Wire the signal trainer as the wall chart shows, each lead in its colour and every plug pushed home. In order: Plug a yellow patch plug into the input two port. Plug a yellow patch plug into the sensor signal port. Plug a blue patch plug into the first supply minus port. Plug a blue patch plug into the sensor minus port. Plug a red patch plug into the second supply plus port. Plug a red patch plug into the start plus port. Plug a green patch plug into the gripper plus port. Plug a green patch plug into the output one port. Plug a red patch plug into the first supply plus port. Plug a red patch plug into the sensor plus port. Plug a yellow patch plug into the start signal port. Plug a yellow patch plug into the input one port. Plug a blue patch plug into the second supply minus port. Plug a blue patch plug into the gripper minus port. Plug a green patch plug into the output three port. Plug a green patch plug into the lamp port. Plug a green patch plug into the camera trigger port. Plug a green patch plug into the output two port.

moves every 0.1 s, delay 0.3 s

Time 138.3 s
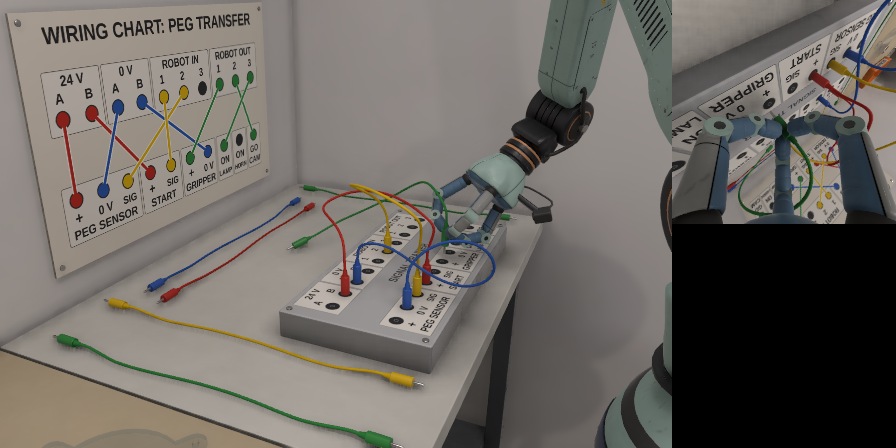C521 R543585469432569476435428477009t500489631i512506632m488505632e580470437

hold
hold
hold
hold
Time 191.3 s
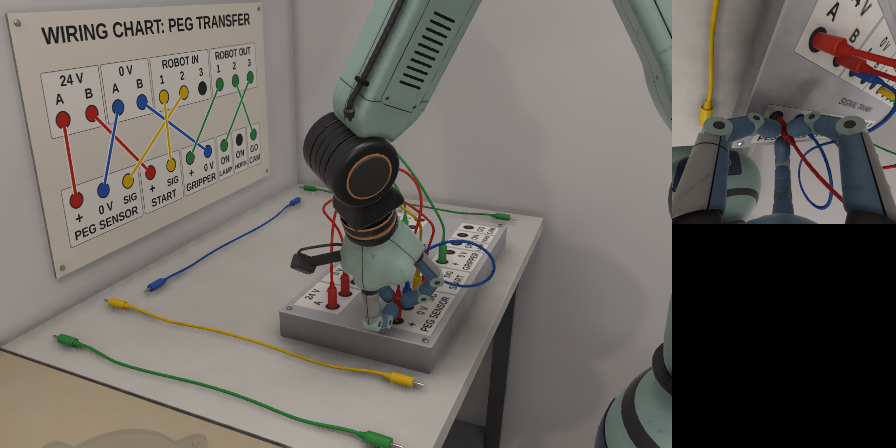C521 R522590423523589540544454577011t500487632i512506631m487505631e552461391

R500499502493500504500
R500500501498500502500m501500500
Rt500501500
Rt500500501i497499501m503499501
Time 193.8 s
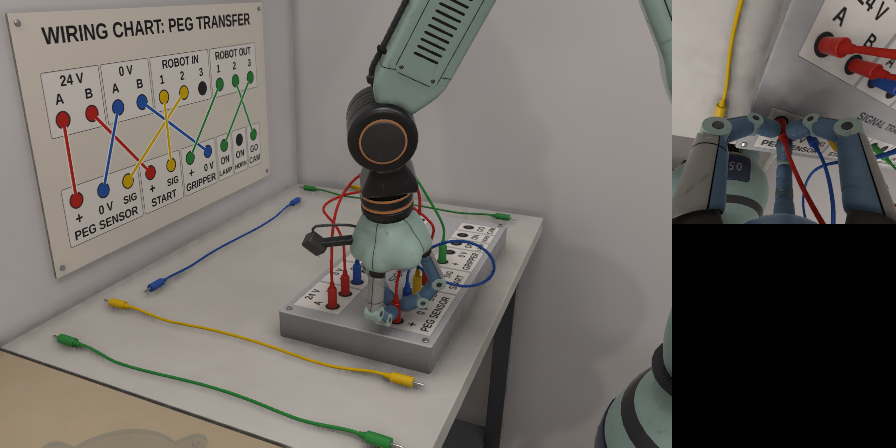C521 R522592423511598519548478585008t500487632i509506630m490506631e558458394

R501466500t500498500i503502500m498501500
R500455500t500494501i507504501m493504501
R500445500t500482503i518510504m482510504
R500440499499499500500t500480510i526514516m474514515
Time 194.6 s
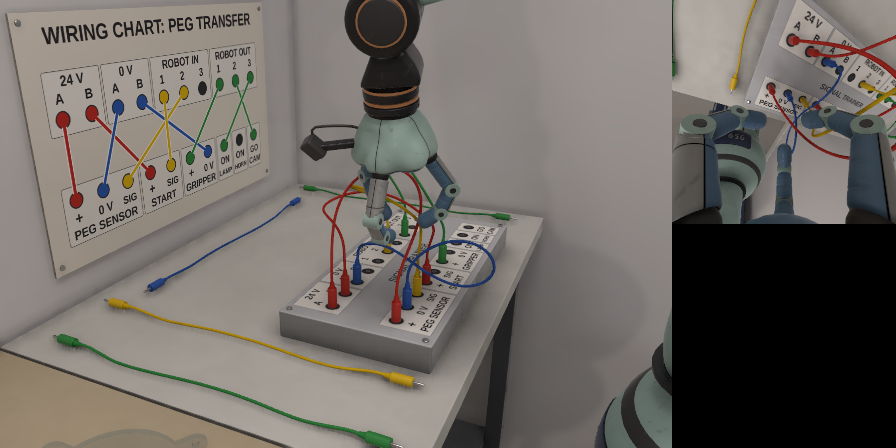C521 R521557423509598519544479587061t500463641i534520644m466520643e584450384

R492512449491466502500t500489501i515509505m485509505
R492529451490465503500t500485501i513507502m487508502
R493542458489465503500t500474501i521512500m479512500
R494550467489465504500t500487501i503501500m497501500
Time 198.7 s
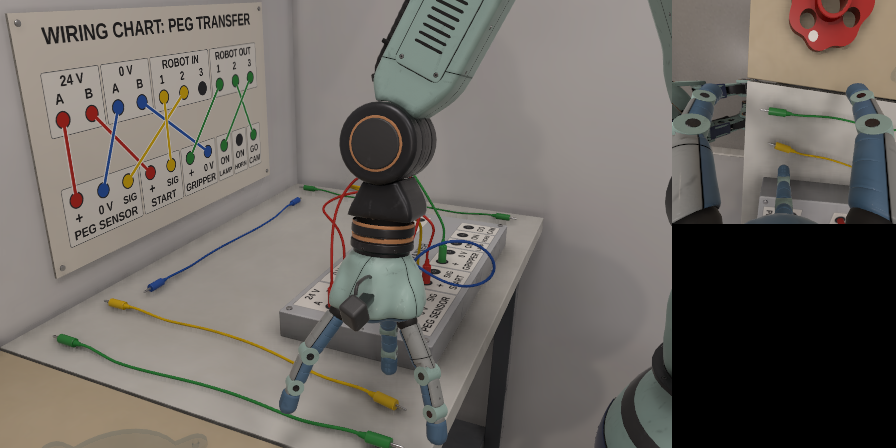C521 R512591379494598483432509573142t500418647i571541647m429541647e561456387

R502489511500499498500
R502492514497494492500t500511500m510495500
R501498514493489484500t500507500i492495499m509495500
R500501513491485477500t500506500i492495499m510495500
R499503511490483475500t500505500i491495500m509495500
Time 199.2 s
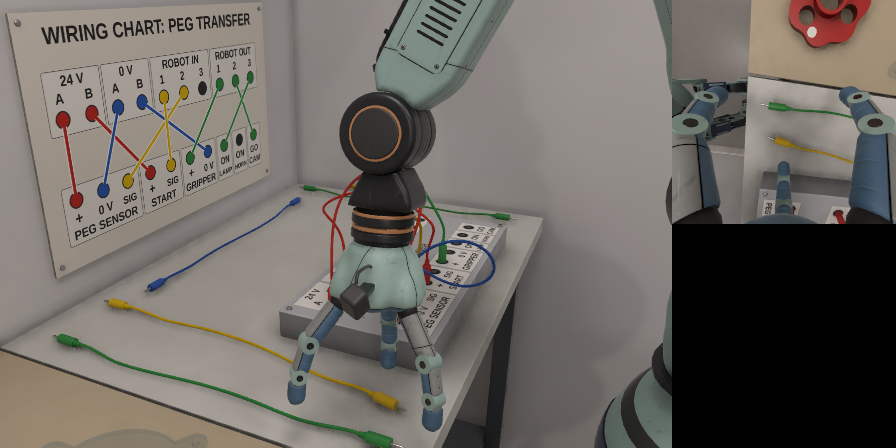C521 R512589381496598483431509572128t500427647i562536648m437536647e563455388

R500507511490484476500t500506500i490494500m509495500
R502511512491486480500t500507500i490494500m509494500
R502517511495492488500t500508500i490494500m509494500
R502523509t500508500i490494499m510494499
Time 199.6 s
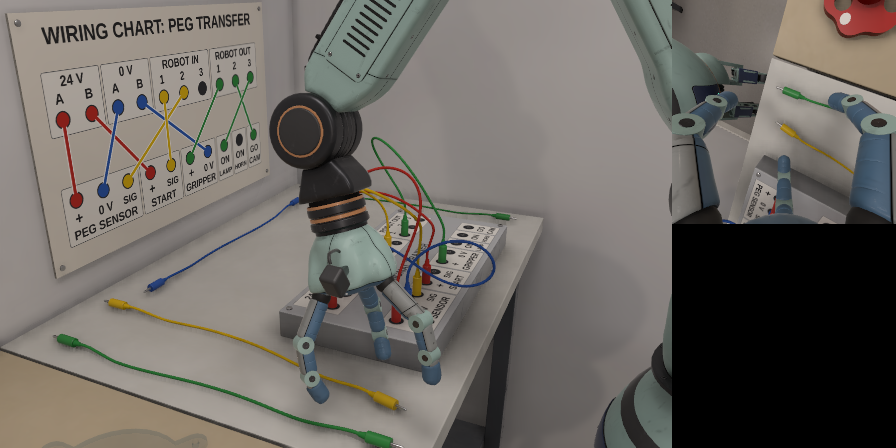C521 R513588387534590473426544551106t500436647i552530647m449530647e543467394

R502520505t500508499i490494494m510494494
R501515501t500508500i490494491m511494491
R500509500t500508500i489494487m511494487
Rt500512494i490494491m510495491
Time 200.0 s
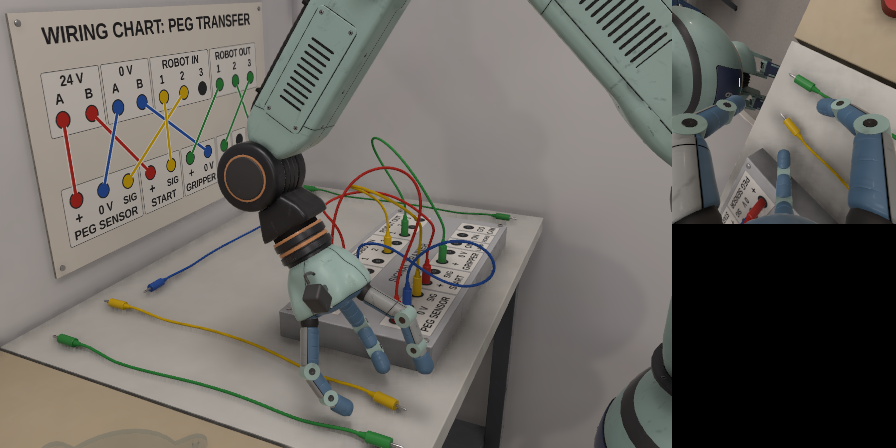C521 R515595391550582471429558540085t500445647i542524647m458524647e534474398

R500501500t500512491i490494495m509495495
Rt500511488i491495498m509495498
R500500500500499500500t500512491i495497499m505497499
Ri495497500m505497500
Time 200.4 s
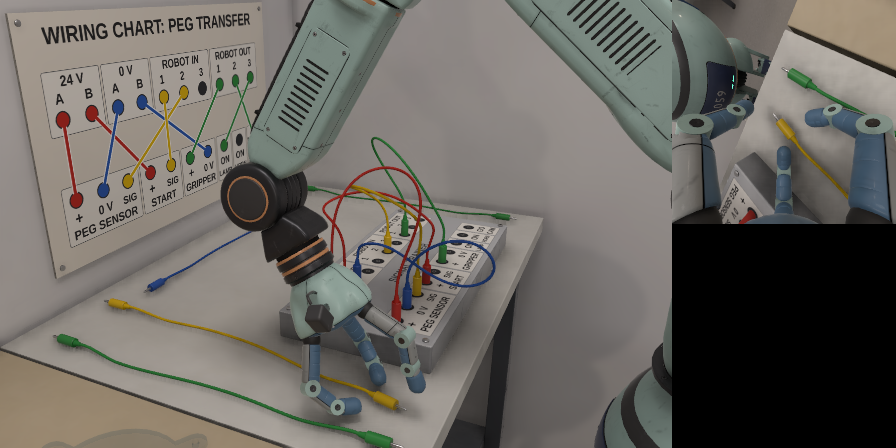C521 R515599392550582472429557541052t500459644i526515633m474515634e531477398

R500500500500500500500t500507498i496498500m504498500
Rt500505499m503498500
Rt500505500
Rt500506500
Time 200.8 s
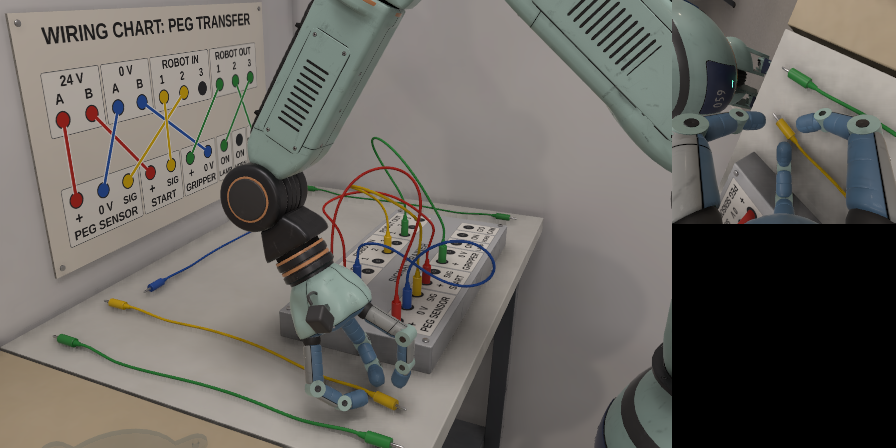C521 R515599392550582472429557540034t500471633i520511632m480512633e531477398

Rt500504499i498499498m503498498
R503501503t500503500i500499500m501500500
R507504507t500502499i496498498m504498498
R505508506t500499501i501500501m499500501
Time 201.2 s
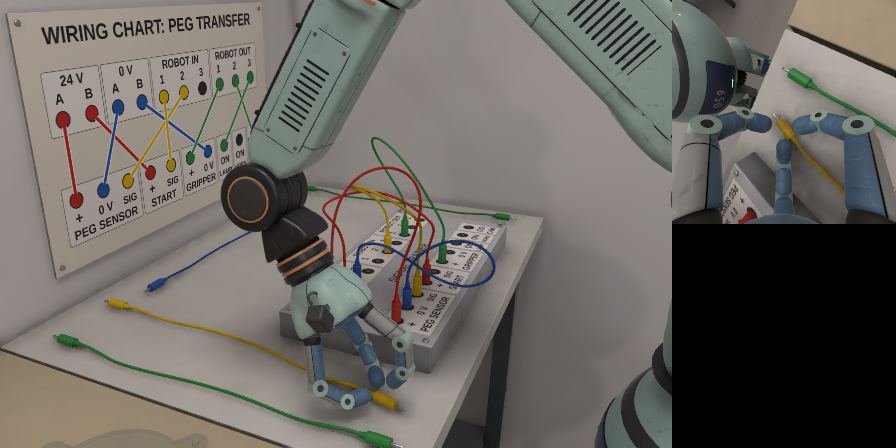C521 R515599392550582472429557540024t500478633i517510632m483510633e531477398

R501511502t500501500
R500510500m498501501
R500507500t500501500
hold
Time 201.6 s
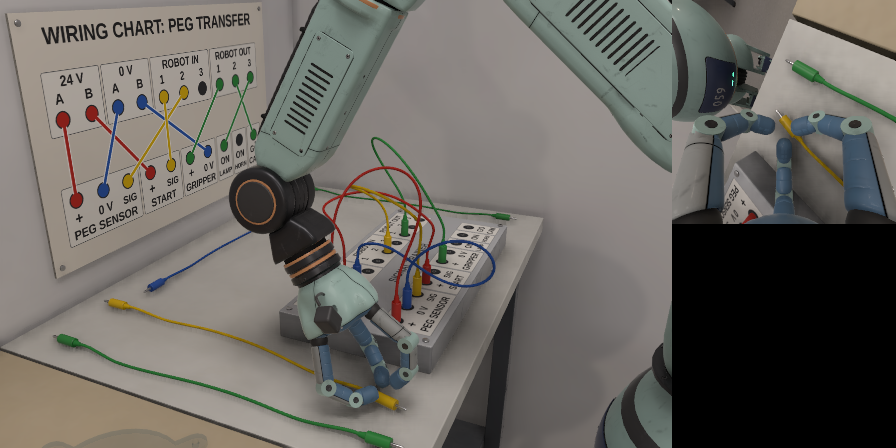C521 R517601394550582472429558540019t500480632i515508631m486509631e531477400

Rt500505500i496500501m504500501
Ri496500501
Rt500505500m504500501
Rt500504500i495499500m504500501
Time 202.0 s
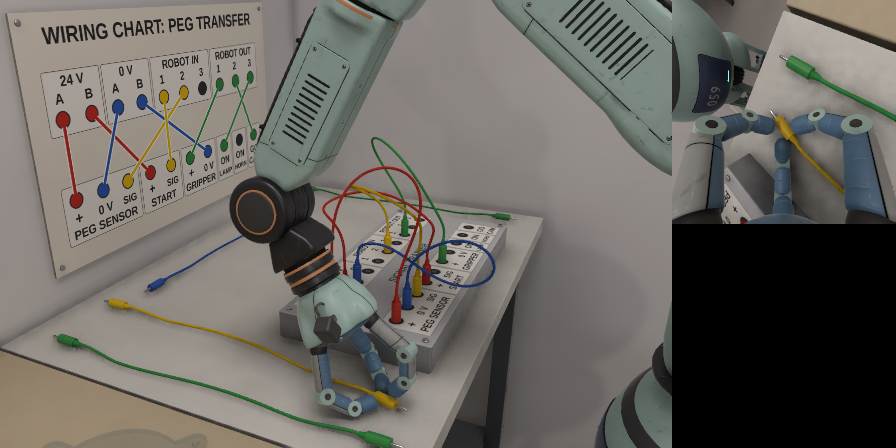C521 R516603394550582472428557540020t500481632i516507632m485507631e530479400

Rt500499500i499501500m501502500
Rt500502498i496499497m504499497
Rm504499497
R501499499t500503499i496499498
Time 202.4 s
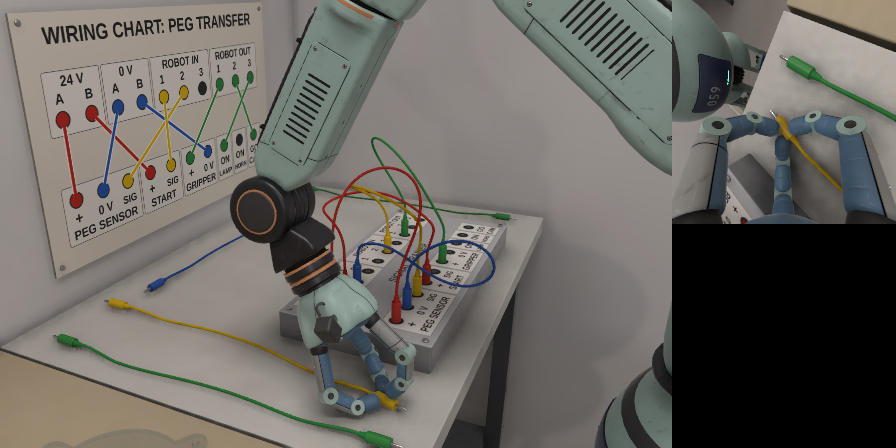C521 R516603394550582472428557540012t500486632i513506633m488505633e530479400

R500493500t500503499i495499497m505499498
R497486502i494498497m506499498
R495481503t500502499i493497496m507498496
R494478503i492497495
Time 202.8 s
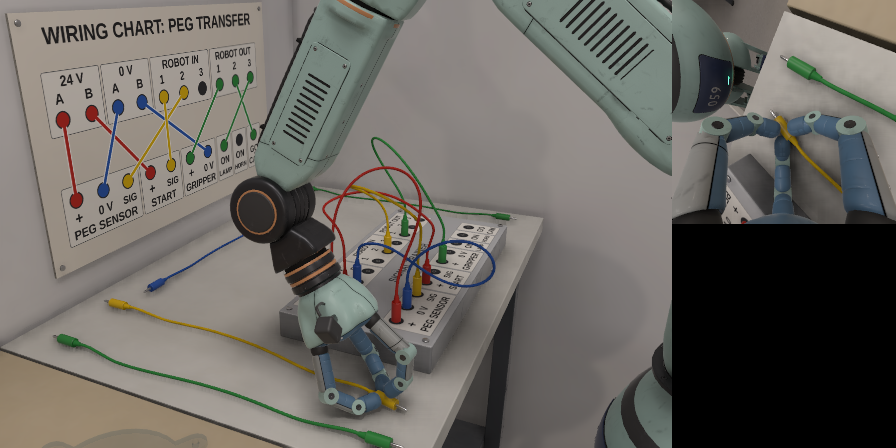C521 R516602394550582472429557540010t500488631i513506632m488505631e530478400

R495478503t500502500m508498495
R497486502i490497494
Rt500502499i490496493m510497493
Rt500503499i489496493
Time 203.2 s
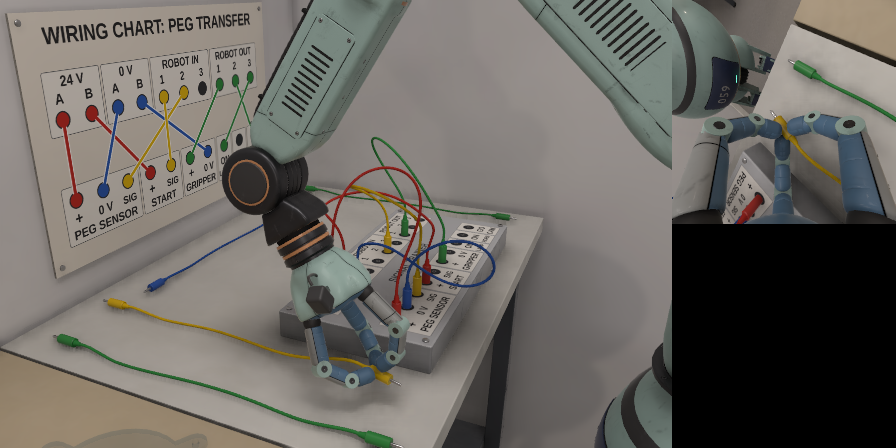C521 R514594395550582472429557540009t500489630i513505632m488505632e533475399

Ri488496492m511496493
R500498500t500502499m511497493
R500490500t500501500i489497493m510497493
R500479500i490497493
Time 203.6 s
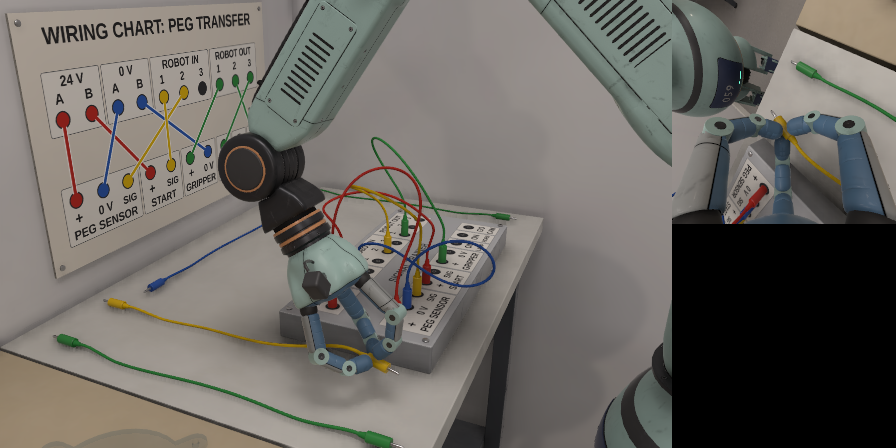C521 R514592395550582472429557540008t500490630i513505632m488505632e535474399

R500465500t500500501i490498493m510498494
R500454500
R501447499m510498493
R501442500498500500500t500499501
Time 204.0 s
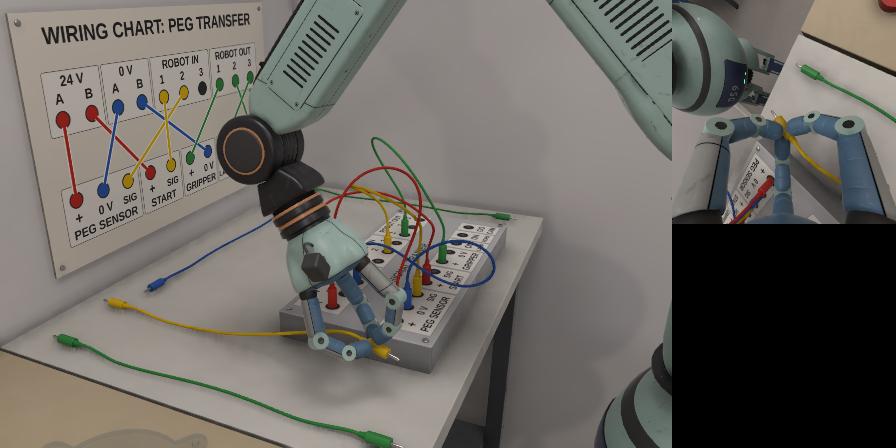C521 R514585395550582472429557540008t500490630i512505632m488505632e538471398

R503443503491498505500
R506445509483497510500
R514451520479496515500
R522461530478495520500i490499493m510499494
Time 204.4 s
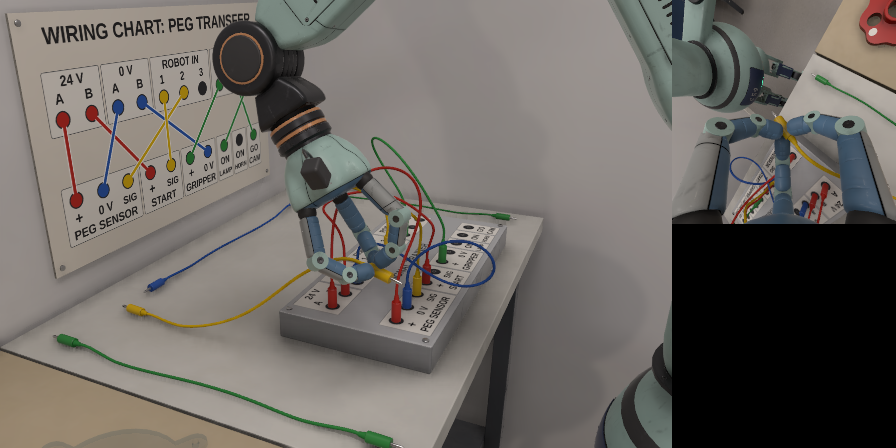C521 R514562395548582470427557539008t500490630i512505632m488505632e550462394

R529477539480495524500t500500501
R533491544484496527500
R535500546489497529500
R536505546493497530500
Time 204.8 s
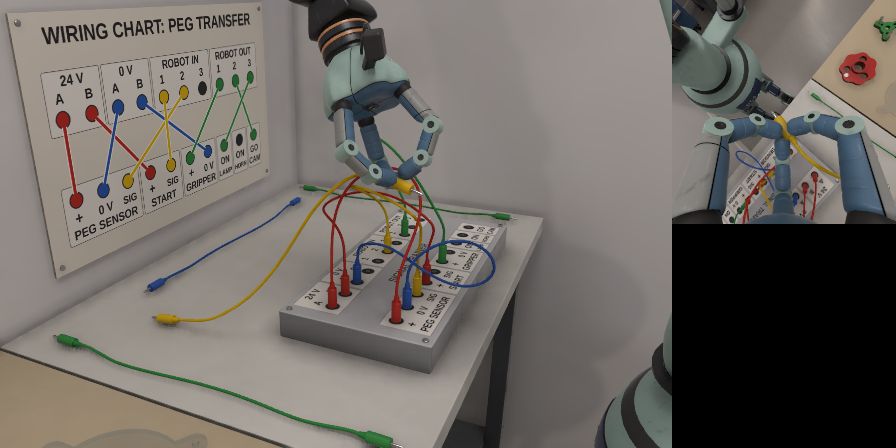C521 R521543405529580448412544517008t500489630i512505632m488505632e566455395

R536507546498497531500t500499501
R536507546503498531500
R536508545508498530500
R536508544512499529500
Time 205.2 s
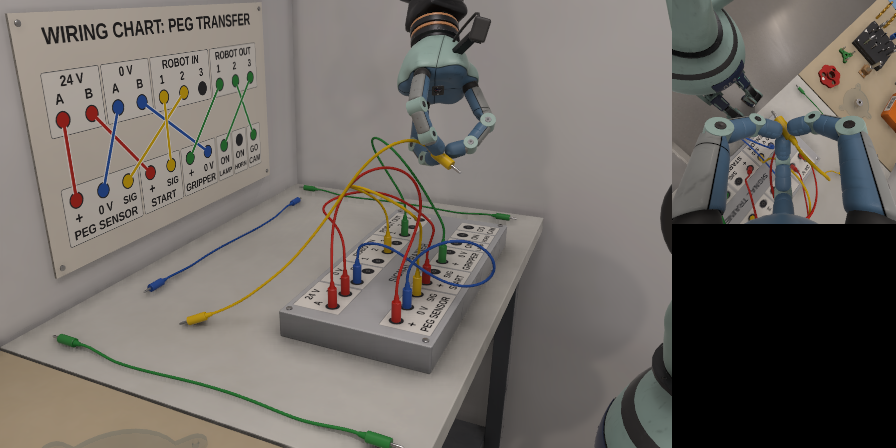C521 R535543424496576435400503509009t500489631i512506632m488505632e573453398

R535509544516500528500m510498493
R533513543520500525500
R525522540523500522500
R514533535525501519500
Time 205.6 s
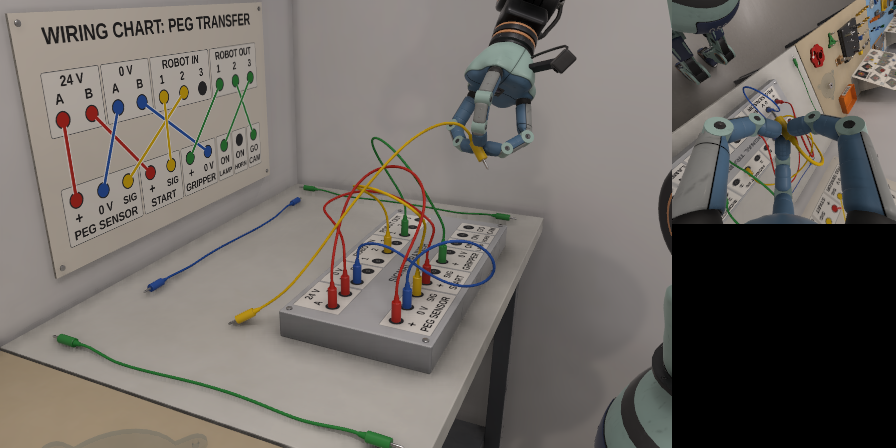C521 R550546446457573447413451503009t500488631i512506632m488505632e580454407

R497542522526501515500
R482548508525502511500
R474549498516502506500
R472546494
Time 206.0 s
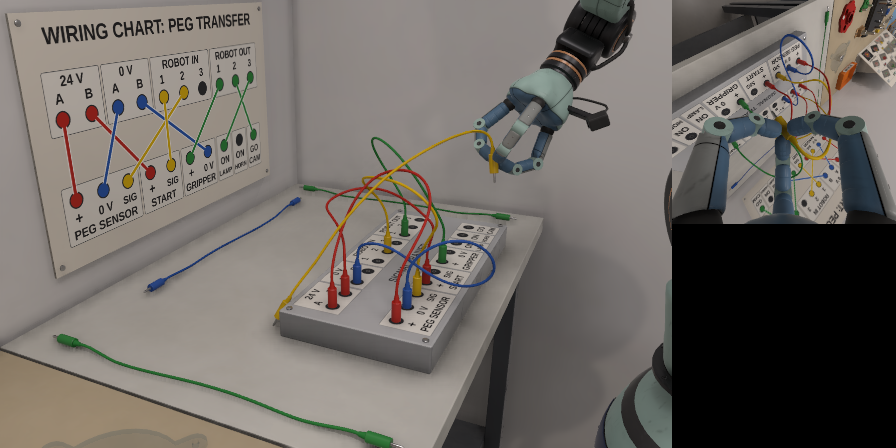C521 R555559461435570472432429482009t500488631i512506632m489505632e584457416

R475539495501501499500
R480531495
R486521496
R491514497t500505497i491497495m508497495
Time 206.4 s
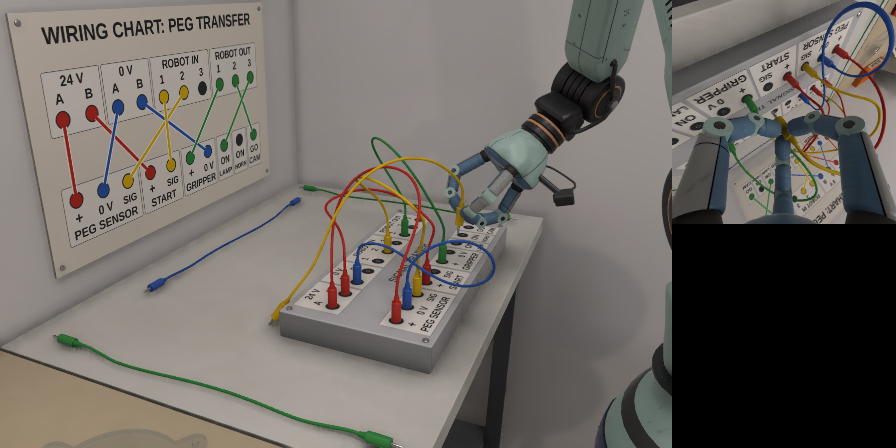C521 R545576460430569483436428473009t500488632i512505632m489505632e582460422

R495508498
R498504499
Ri491496495m509496495
R500501500
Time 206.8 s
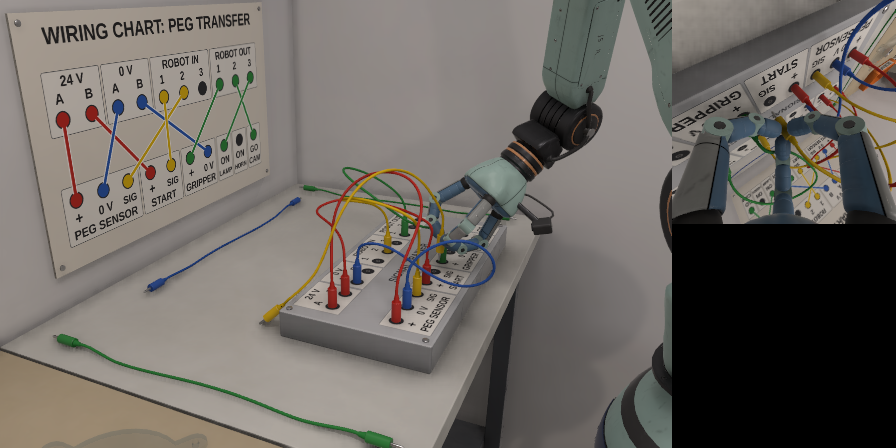C521 R539585459431570483435429473008t500489631i512506632m488505632e578465429

Ri491496494
Ri490496494
hold
Rt500502500
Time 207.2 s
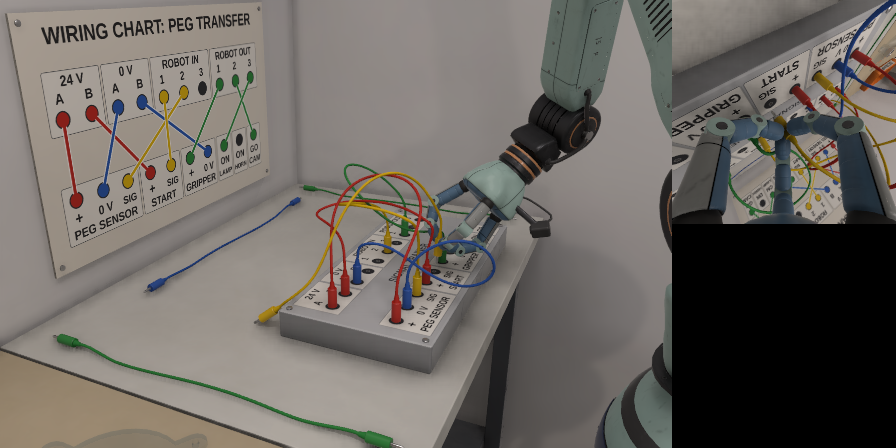C521 R539585459431570484435429473007t500491629i512505633m489505633e578465429

hold
Rm510496494
hold
R499501499500498498500t500502499
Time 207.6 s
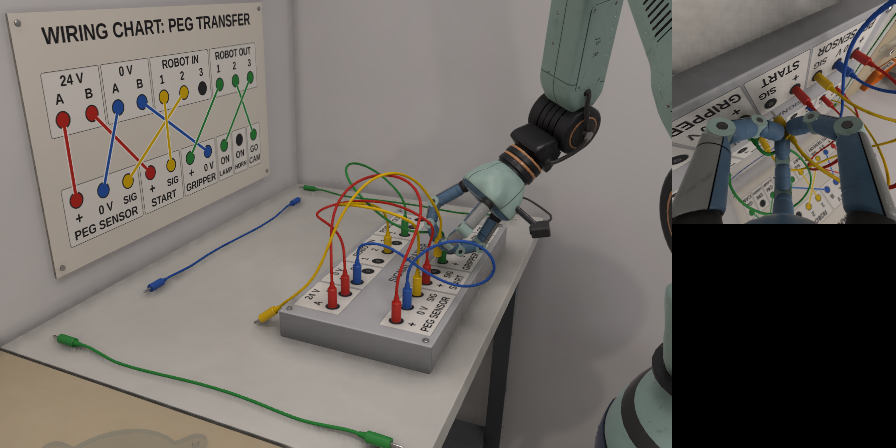C521 R539585459431570484435429473006t500491629i512505633m488505633e578465429

R497503499499495496500
R496503499499494496500
R497503499499495496500
R498504499499497498500
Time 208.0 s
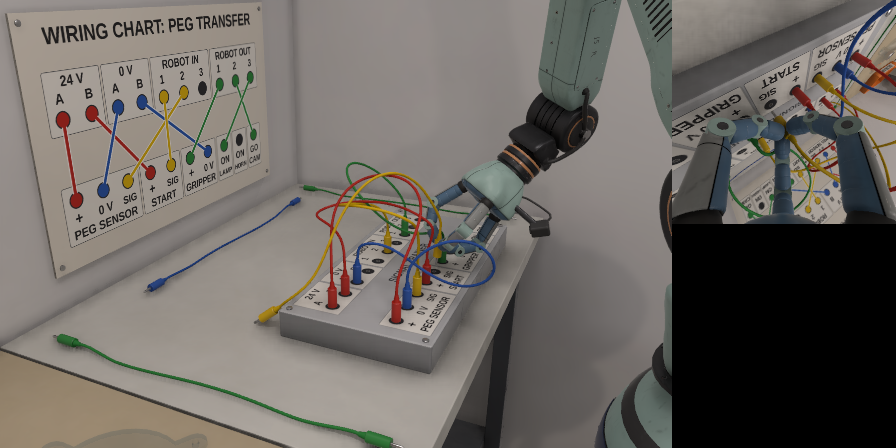C521 R539586459432571482434430471006t500492630i512505633m488504633e578465429

R499505499
R500505500
R500505500500500499500
R500505500501500498500t500502500
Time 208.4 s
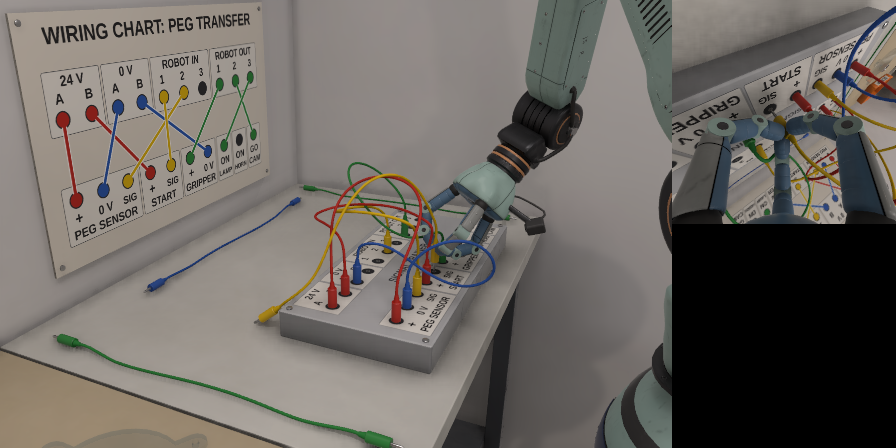C521 R538587458437574477433433468006t500492629i512505633m488504633e576466430

R500505500501500498500
hold
R499502500500500499500m510497494
Rm509497494
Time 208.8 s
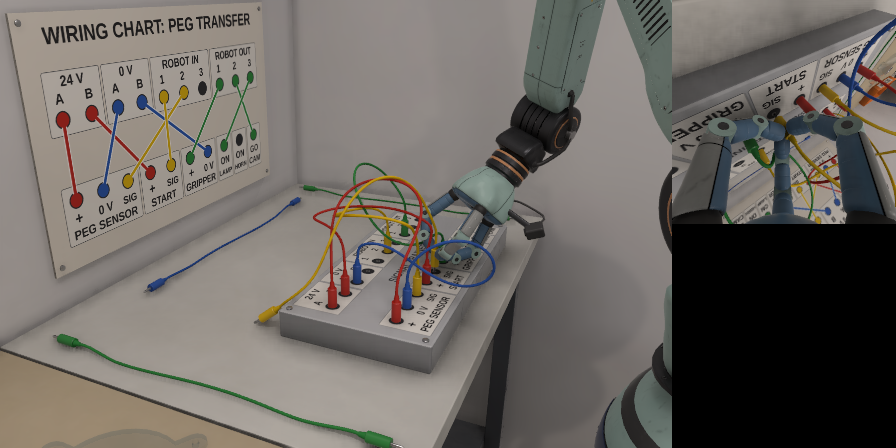C521 R538589458438575477432434468006t500492629i512505633m488504633e575466431

R500501500i491497494
R500501500501499499500t500500501
R499501499503497494500t500498502i494498496m506499496
R498500499505494488500t500495503i498500498m502501498
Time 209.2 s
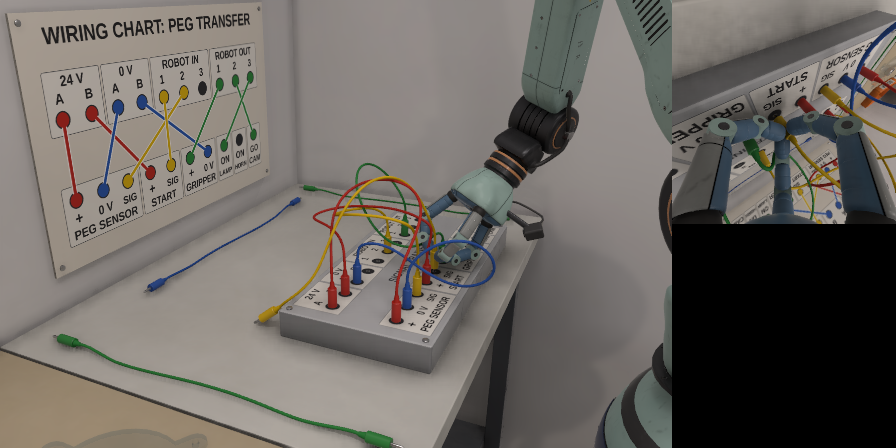C521 R538590458439576477431435467006t500493629i512505633m488504633e575466431

R497500499506493486500t500493503i501502499m499503499
R496500499506493486500t500493502i501503499m498503499
R496499499506492485500t500496501i501503500m499504500
R496499499507492485500i501503500
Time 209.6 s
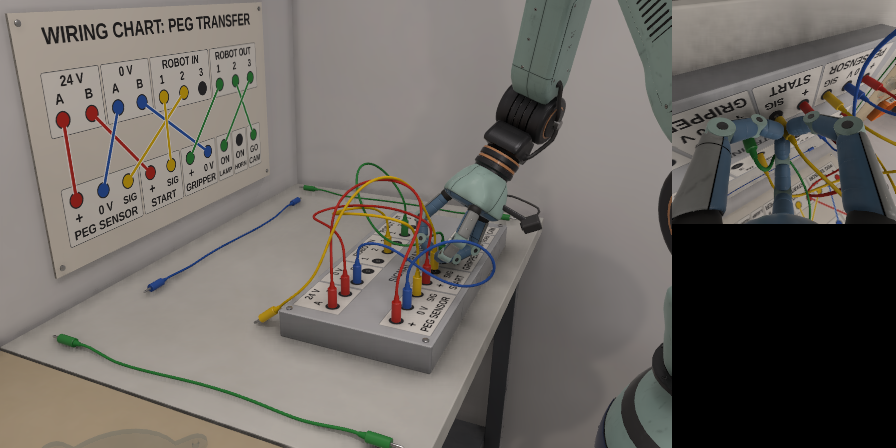C521 R538590458450584478427445459008t500490631i512505633m488505633e573465427

R497499499507493486500
R498499499506494487500i500500501
R499500500504496491500i500499500m500499500
R499500500
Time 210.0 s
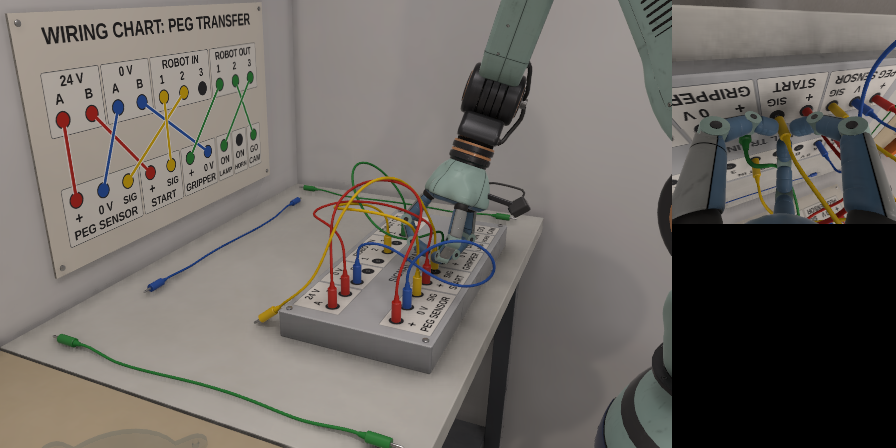C521 R537590458474595484422469445015t500484633i514509632m487508632e568461418

hold
Rt500505500i496497500m504497500
Ri496498500
Rt500501500i499500500m501500500
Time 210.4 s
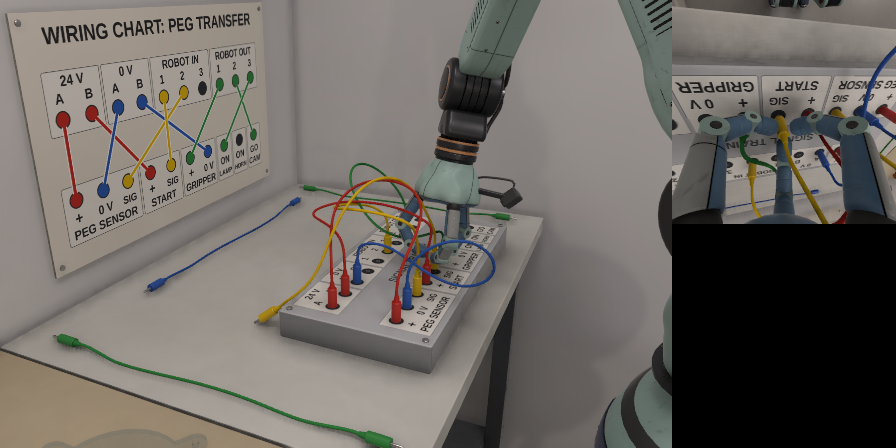C521 R537590458482597486422478441015t500484633i514508632m487508632e567461416

Rt500506496i493496495m506497495
Rt500511492i487492490m513493490
Rt500514490i483490486m516491487
hold
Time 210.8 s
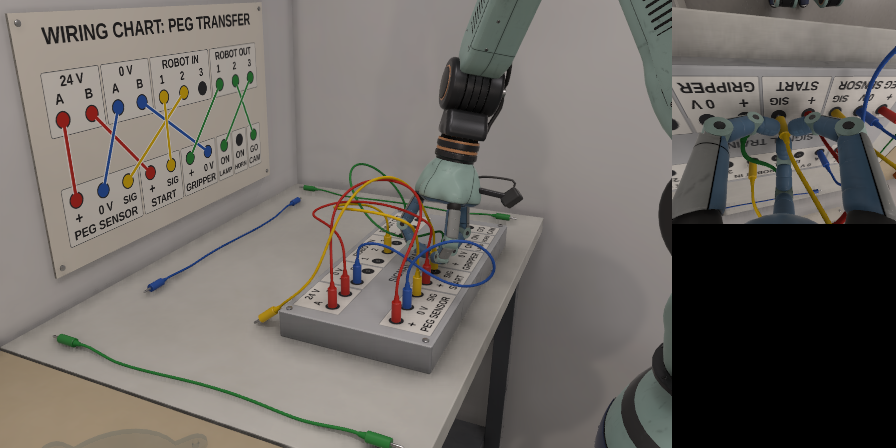C521 R537590458482597486422478441011t500486634i512507633m489506633e567461416

R499501500i485491488m514492489
R500502500t500513492i486492489
R500504500t500512492m513493490
R499506499i487493490m513493491
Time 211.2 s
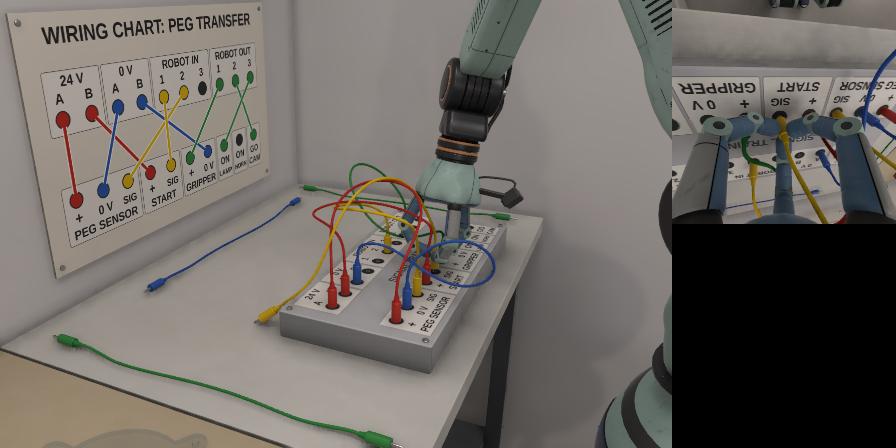C521 R537590458483598487422478441008t500487633i510506632m491505631e567461416

R499508499t500511493i488493491m512494492
R499509499
R498508499
R499507499
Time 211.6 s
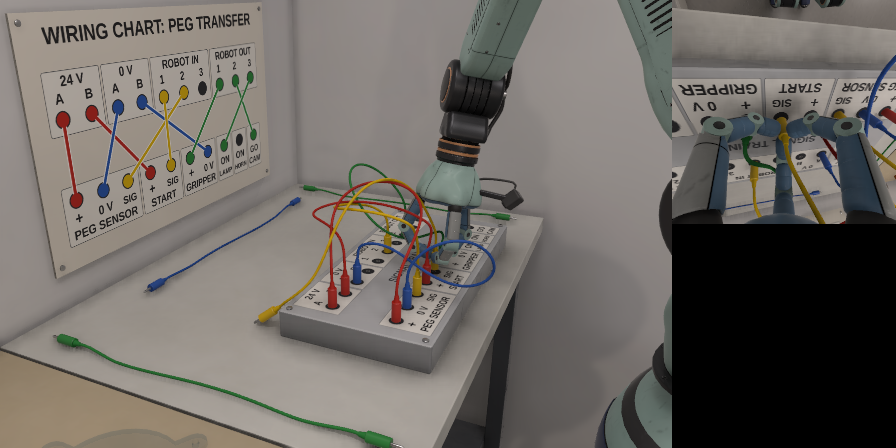C521 R538591458482598487422478441007t500487633i510506631m490505631e567462417

Rt500511493i487492491m513493491
Rt500512493i486491490m513492490
Rt500512492i485491489m514492489
Rt500513492m515491489
hold
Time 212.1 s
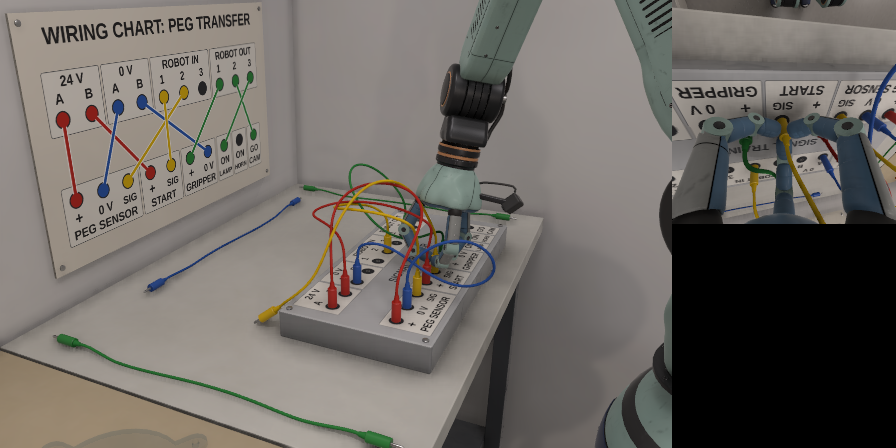C521 R538592458482598487422478441007t500488632i510507631m491506631e566462418

R498502499i485490488
R498499499
R499498499t500508494i490494492m509495493
R499497499t500498498i500500498m499501498
R499490499t500492501i508505501m491506501
R499480500t500495499i506504501m494505501
R500470500t500484501i516509501m484510502
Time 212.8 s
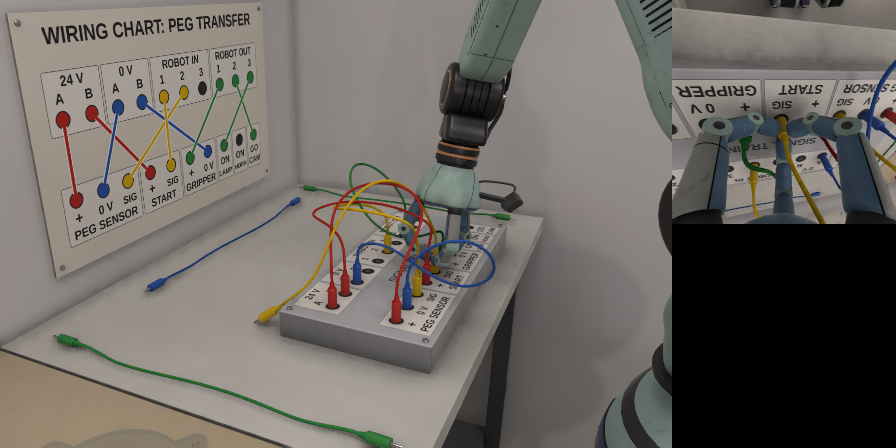C521 R538592458483598487422478441008t500487633i510506631m490505631e566462417

R501464500t500495500i505503501m495503501
R501459500t500488501i512507504m487507504
R500456500t500489508i518511514m482510514
R500455500t500482513i517510513
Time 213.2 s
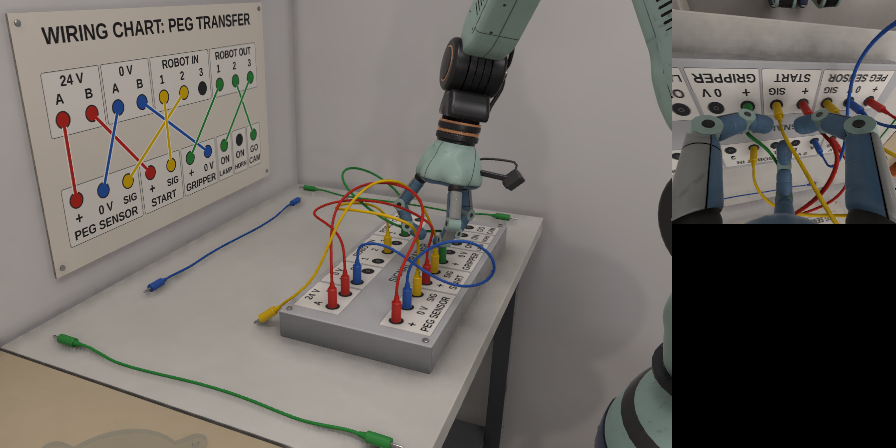C521 R537582458482598487422478441032t500475633i521512632m480512632e569459412

R500455500
R500456500
R500460500t500497502
R500468500
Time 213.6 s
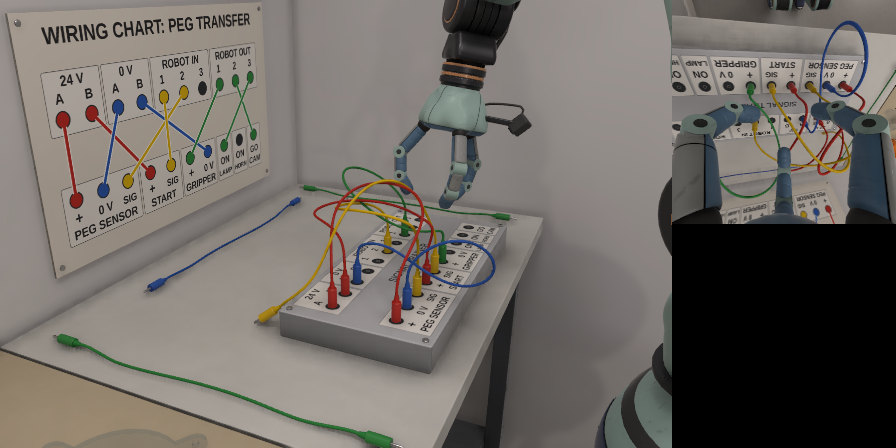C521 R538562458482598487422478441070t500459643i538522645m462522645e575454401

R500477500
R500487500
hold
hold
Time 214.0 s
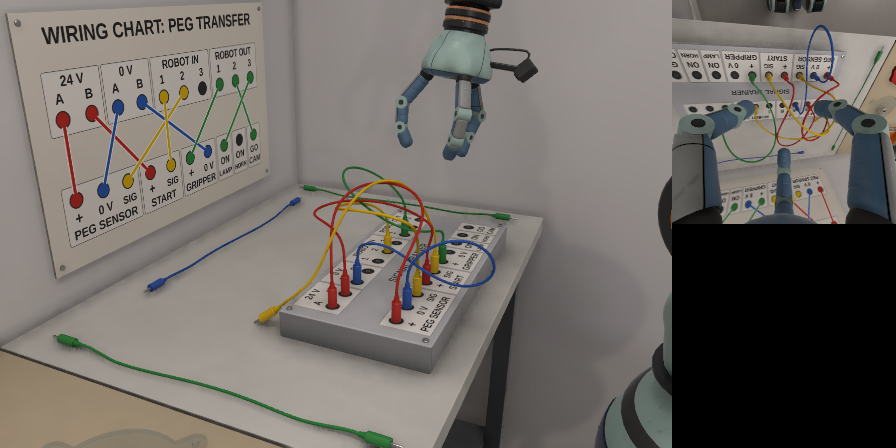C521 R538546458482598487422478441076t500454647i540523646m460523646e578451393

hold
R494493499499505499500t500501499i499499500m501499500
R486486498498513498500t500506499i493496499m507496499
R477488495496523495500t500504497i496498497m504498497
R469493493494532494500t500507499i492495499m508495499
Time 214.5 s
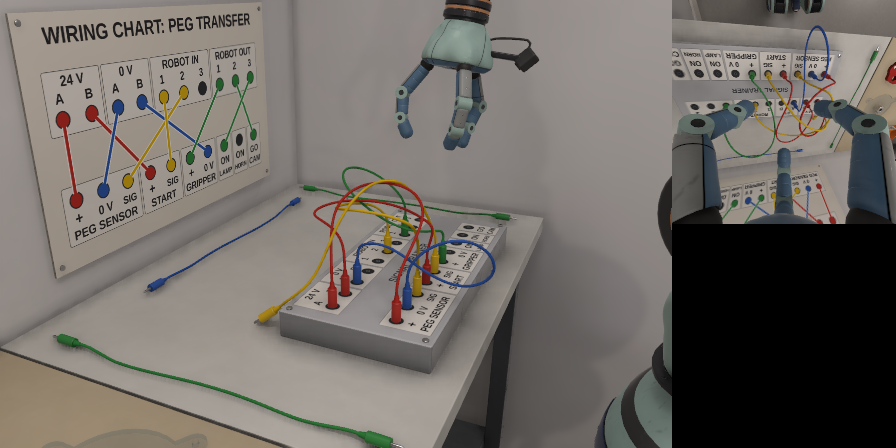C521 R538544458482597486422478441076t500454647i540523646m460523646e579451392

R466496493494535493500t500513496i484491496m516491496
R466498493495536493500t500503494i498499494m502499494
R466499493495537494500t500499495i502501495m498501495
R466500493495537494500t500497495i505503495m494503495
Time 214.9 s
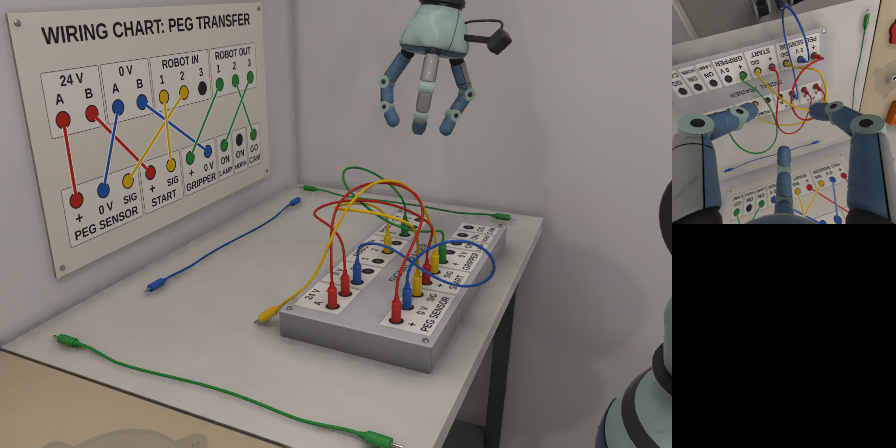C521 R528539456485598487406481471064t500459645i535520644m466520644e578452392

R466500493496537494500t500501496i500500495m500500495
R466500493496537494500i497499494m503499494
R466500492497537495500i497498495m504498495
R466500493497537495500t500507496i497498497m504498497
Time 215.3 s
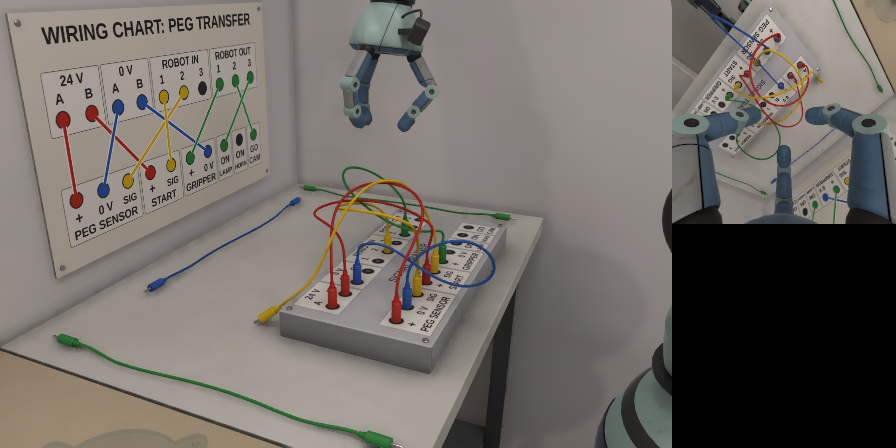C521 R514538453489599487404492526055t500463639i531518639m469518639e573453396

R466500493497537495500t500503497i496498499m504498499
R467501493498537495500t500508498i496497500m504497500
R467501493498537495500t500501499i496498500m504497500
R467501492498537496500t500507499i496497500m504497500
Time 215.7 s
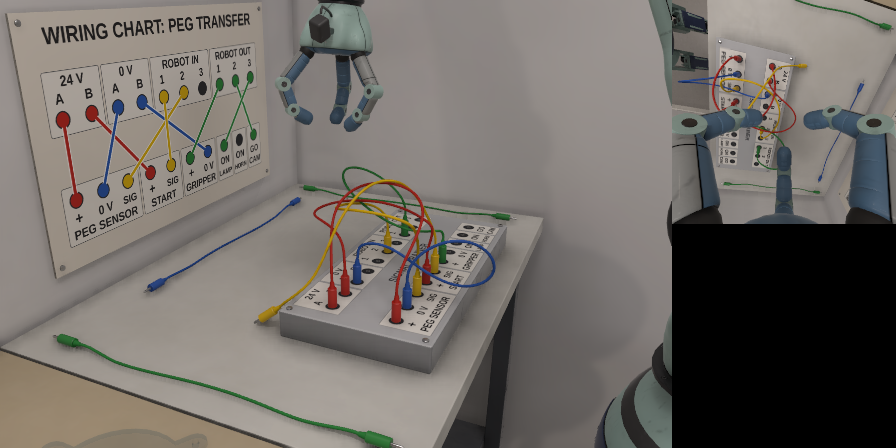C521 R498538450492599489433503574048t500467635i527516633m473516633e566456400

R467505492499537496500i496498500m504498500
R468510492499537496500t500506499i496498498m504498498
R472516492499537497500t500502500i496498500m504498500
R477522492499537497500t500502500i496498500
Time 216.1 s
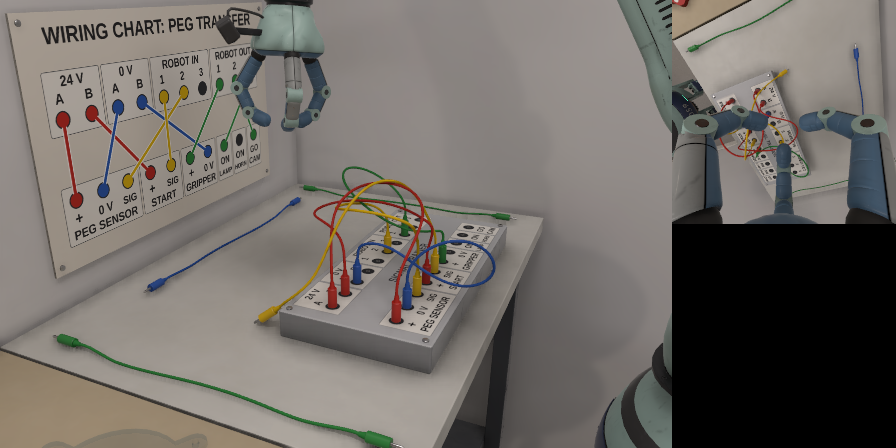C521 R482539446495599491490509599034t500474632i522513632m478512633e554462404

R484527492499538497500t500502501m502499501
R492531493500537497500t500500499i498499499m502499499
R499533494500537497500t500505498i493496496m508496496
R503533495500537498500t500502500i500500501m501500500
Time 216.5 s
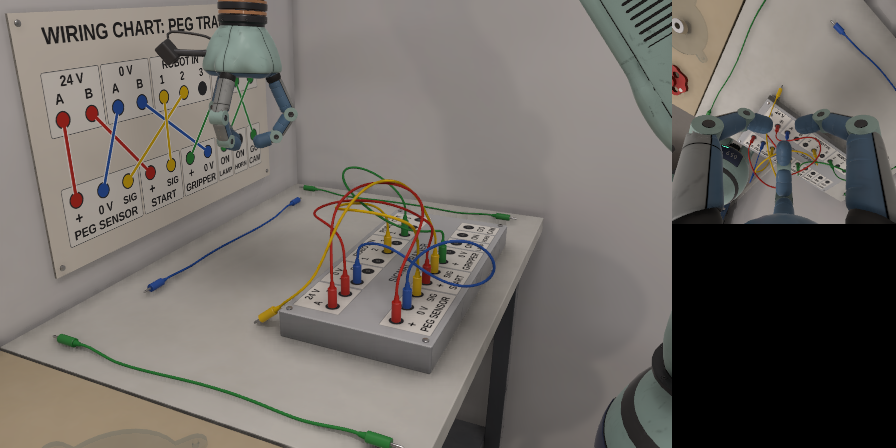C521 R470547443496600492545509589026t500478632i518510632m482510632e546467406

R505534496500538498500t500503499i496498498m504498498
R507533496500537498500t500499501i503502502m497502502
R508532496500537499500t500499501
R508533496500537499500
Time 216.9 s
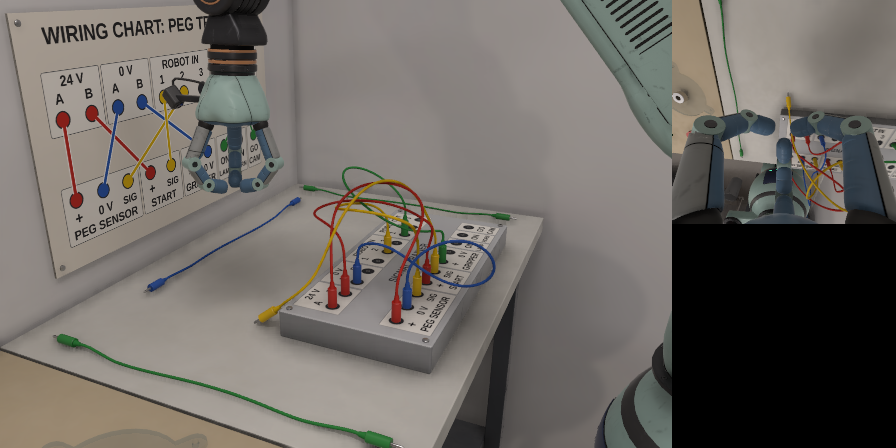C521 R470562440497600495587505550018t500482631i514508631m486508631e543469406

R508535496500533499500
R507536496500528499500
R507535496500517500500
R507531497
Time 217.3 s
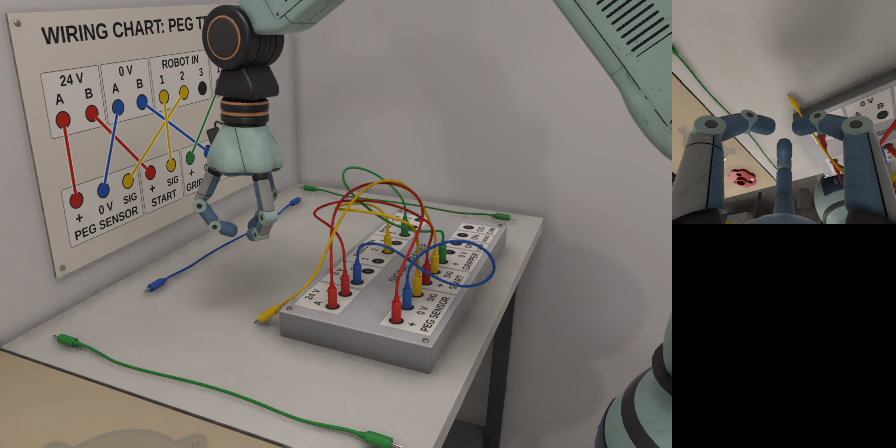C521 R473574439497600496600503502021t500481632i516510632m484509632e542470406

R506524498
R504516498500500500500
R502509499
R501504499
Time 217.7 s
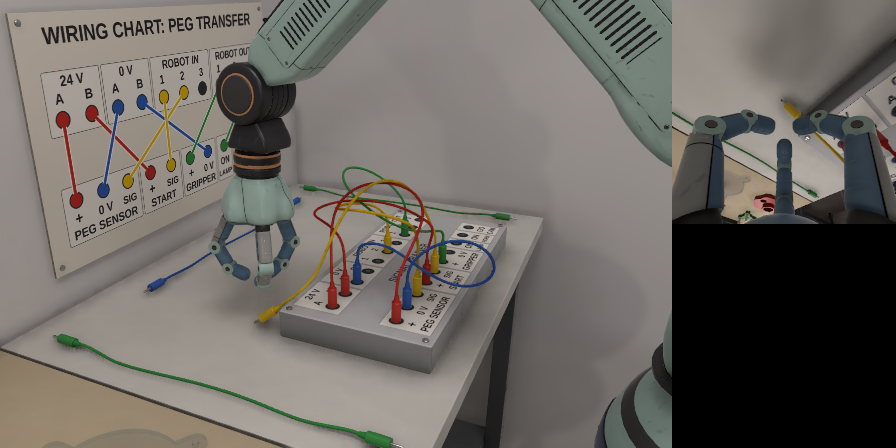C521 R476590437496600497597503476022t500481632i516510632m484510632e539473408

R501501500
hold
hold
hold
